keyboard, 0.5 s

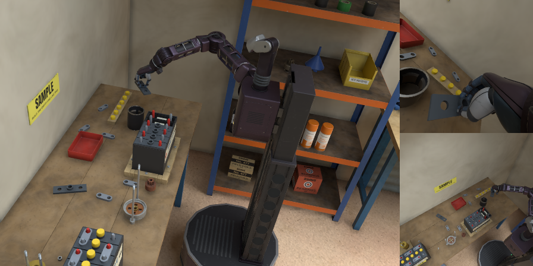R -145 1064 1777, -1 100 0, -99 -1 15, 15, tips 13 25 104, 20 50 105, 4 55 105, -8 35 48, -18 34 43. Base. Camera 2011, 8 59 80, 99 -13 0

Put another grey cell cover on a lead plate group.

> d37 r42 s101 q18 x15
